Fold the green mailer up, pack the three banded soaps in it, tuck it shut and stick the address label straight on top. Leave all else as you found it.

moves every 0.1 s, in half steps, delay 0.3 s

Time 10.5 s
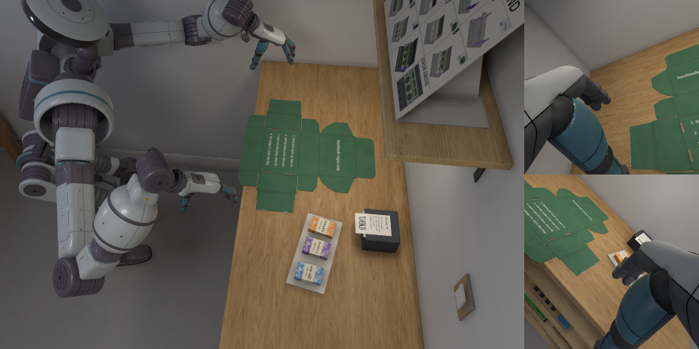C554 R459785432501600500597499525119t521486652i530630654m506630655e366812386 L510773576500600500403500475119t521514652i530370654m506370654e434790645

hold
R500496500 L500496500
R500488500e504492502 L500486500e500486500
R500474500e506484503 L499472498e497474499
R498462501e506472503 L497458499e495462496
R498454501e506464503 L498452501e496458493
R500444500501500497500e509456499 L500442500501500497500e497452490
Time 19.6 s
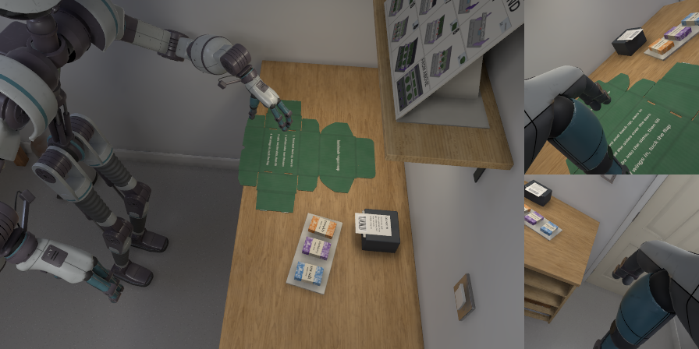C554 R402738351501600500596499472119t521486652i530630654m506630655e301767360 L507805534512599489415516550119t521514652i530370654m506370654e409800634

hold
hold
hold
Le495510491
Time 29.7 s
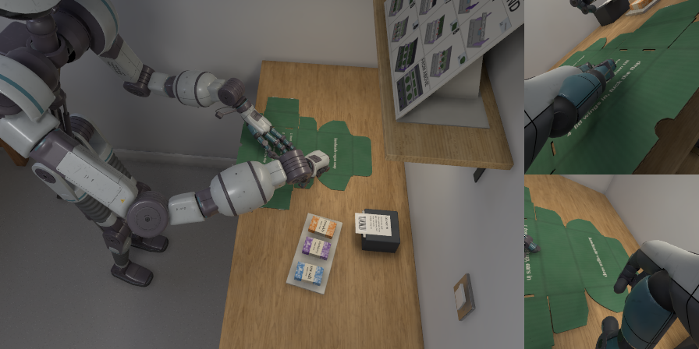C554 R546818480508599508572489569024t524527634i525589635m508554593e419781420 L502849540515598488417519552036t573372592i538323620m507309624e373826610

R501500502 L574432485486502504500m501497497e587488482
R500502500 L586434485484502505500m501495495e594486475
L590432484483502503500e596480474
L592430488482502501500m500499498e593474476
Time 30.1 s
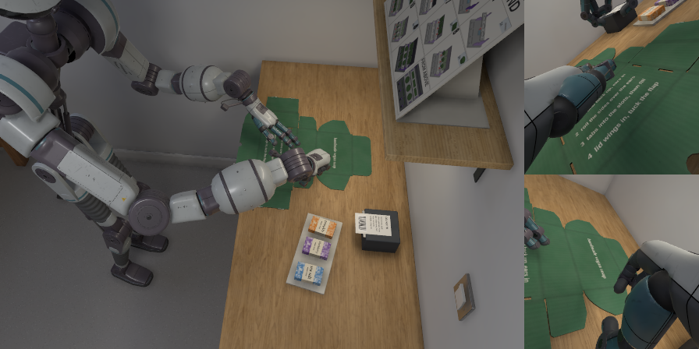C554 R547818482508599508572489569024t524527634i525589635m508554593e420780421 L509838539513598484417520552033t573372592i537323620m506315631e381824610

L582434489484502500500e584474477
L565446492487502501500e567478480
L544464495491502501500
L521482497
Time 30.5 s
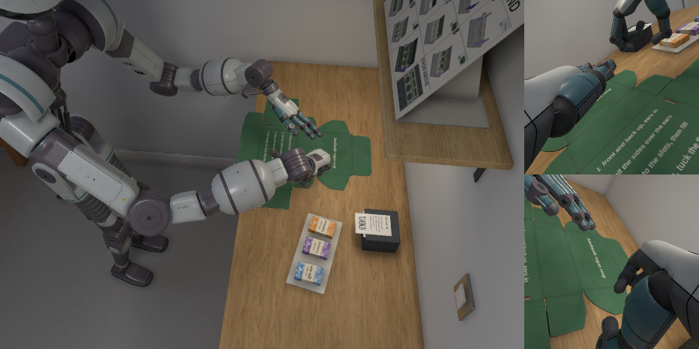C554 R547818482508599508572489569024t524527634i525589635m508554593e420780421 L528823535511596473417524551035t573372592i538323620m506311626e401820605

hold
L499502498
hold
Lt502501501i500501502
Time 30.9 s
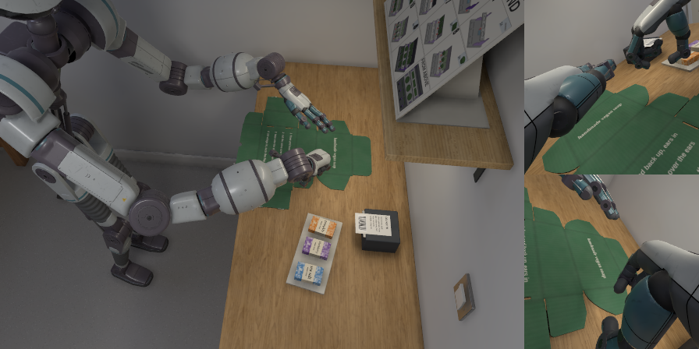C554 R547818482508599508572489569024t524527634i525589635m508554593e420780421 L536817534510594468418526550035t573372592i538323620m506311625e412816602

Lt520519511i498510511m500507507
Lt526553534i495526524m499523519
Lt504587552i493536527m499544526
Lt454607551i495534521m500546520
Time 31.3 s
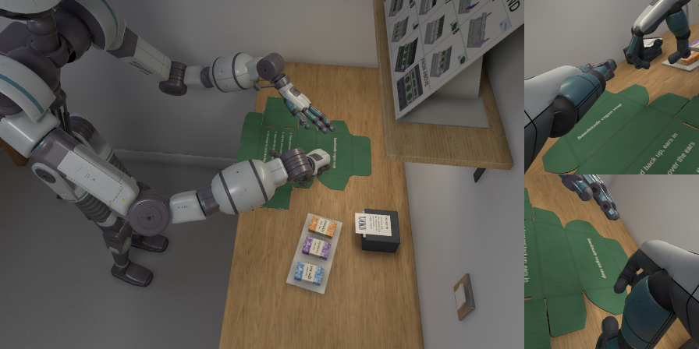C554 R547818482508599508572489569024t524527634i525589635m508554593e420780421 L536817534510594468418526550036t575373593i538323620m506311626e411817602

Lt426592529m500529510
Lt445550509i499512505m500516503
Lt470525497m500508501
Lt488510497m500505500
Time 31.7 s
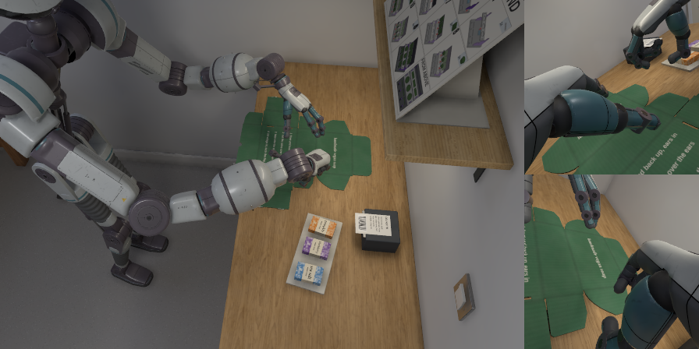C554 R547818482508599508572489569024t524527634i525589635m508554593e420781421 L535817534510594468418526550081t583457646i531358649m506353652e411817602

Lt493500499i500507501m500505499
L498504501t497493500i500510501m500507500
L498510501t499489501i500511501m500509500
L498514501t500489500i500510500m500510500
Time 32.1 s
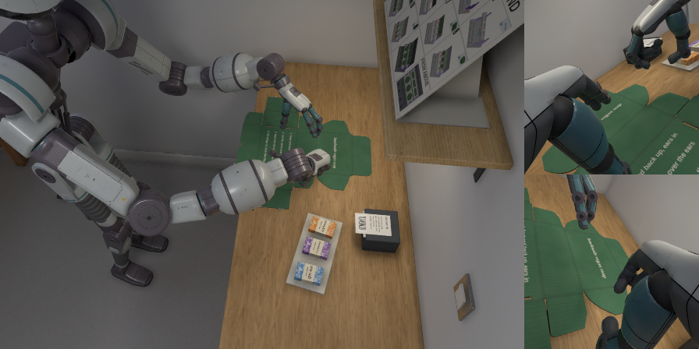C554 R547818482508599508572489569024t524527634i525589635m508554593e420781421 L536817534510594468418526550119t523512653i530370654m506370655e411817602

L500516500t500489500i500510500m500511500
L500518500t500490500i500511500m500511500
L500518500t500490500i500511500m500511500
L500516500t500489500i500511500m500511500
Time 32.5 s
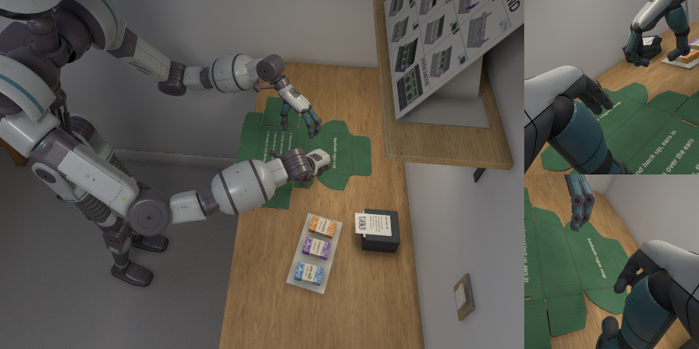C554 R547818482508599508572489569024t524527634i525589635m508554593e420781421 L535819534510594468418526550095t521498654i530385655m506381654e411817602

L498516501t500490500i500510500m500511500
L498518501t500491500i500510500m500511500
R500510500 L498518501t500492500i500511500m500511500
R498528501 L500516500t500491500i500510500m500511500
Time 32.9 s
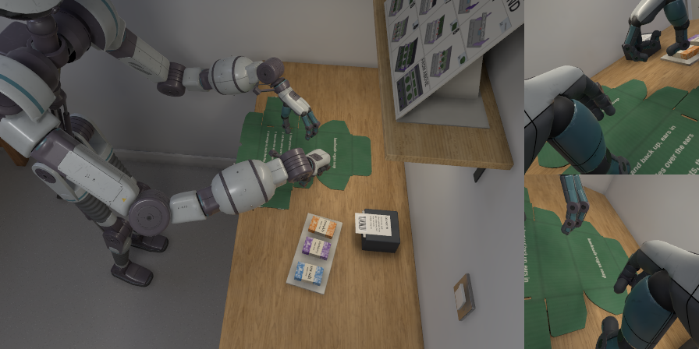C554 R547818482508599508572489569024t524527634i525589635m508554593e420781421 L535822534510594468418526550068t521486653i530399655m506395654e409818602

R498552501 L500516500t500491500i500505500m500506500
R497572502 L500516500t500497500i500503500m500505500
R498576501 L500518500t500497500m500504500
R499558503 L500520500t500495499i500505499m500503500
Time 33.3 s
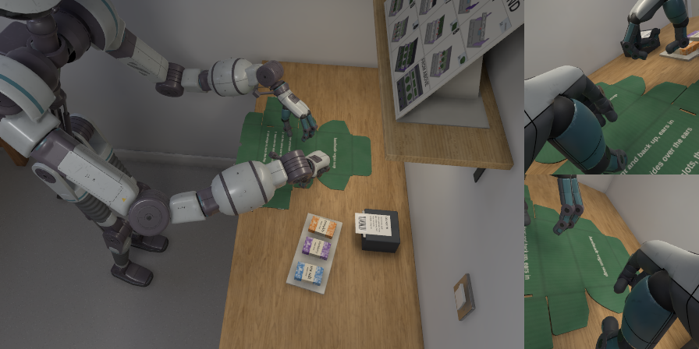C554 R547821482508599508572489569024t524527634i525589635m508554593e420781422 L535826534510594468418526550044t521475654i530412655m506409654e408818602

R501532502 L500520500t500499500i500501500m500501500
R498514501 L498520501t500499500
L497518499t500501500
L499512498i500499500
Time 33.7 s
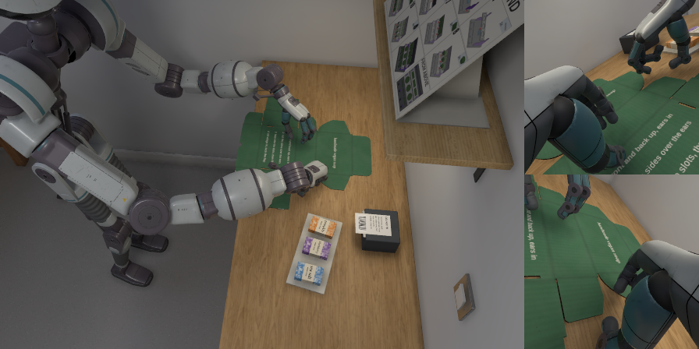C554 R547835482507599508572489569024t524527634i525589635m508554593e418786425 L535830534510594468418526550035t521470653i530415654m506414654e407819602

L500510500
hold
hold
hold
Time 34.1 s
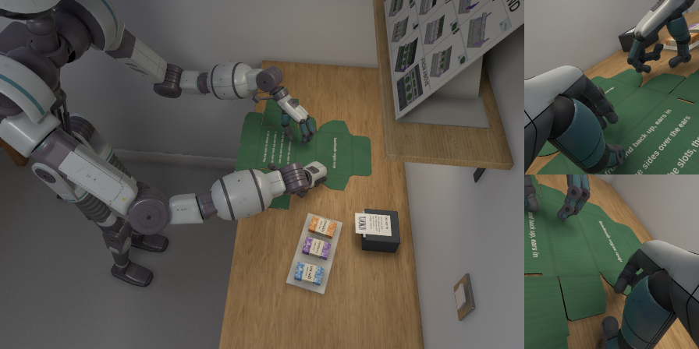C554 R546836482508599508572489569024t524527634i525589635m508554593e417786426 L535832534510594468418526550035t521470653i530414655m506414654e406819602

Lt500502501
hold
Lt500503501
R504500500
hold
R504498500
Lt500504501
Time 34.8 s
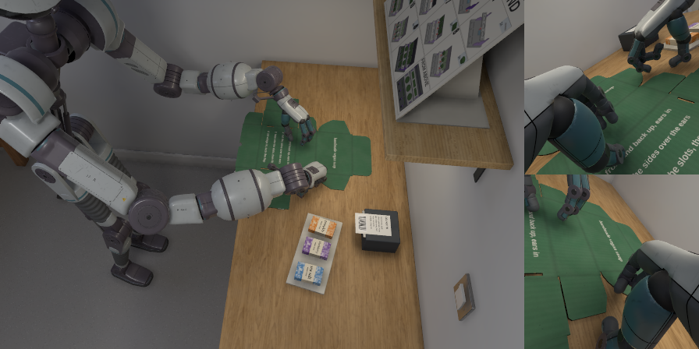C554 R546836482508599508572489569024t524527634i525589635m508554593e417786426 L535832534510594468417526550035t522469653i530414655m506413654e406819602

L501508497
hold
L501514497
L500518500t500504500
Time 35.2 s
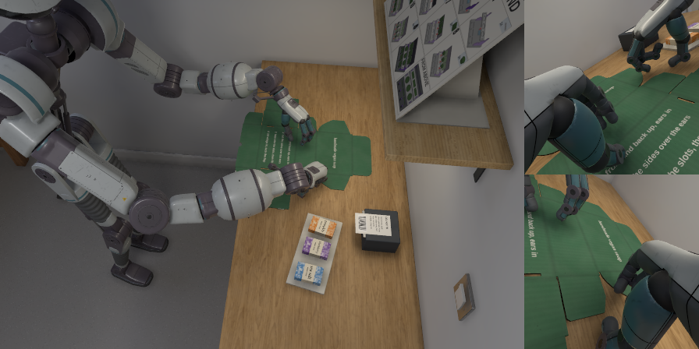C554 R547836482508599508572489569024t524527634i525589635m508554593e418786426 L535832534510594468418526550035t522469653i530414655m506413654e406819602

L500520500
hold
Lt499506501
hold
hold
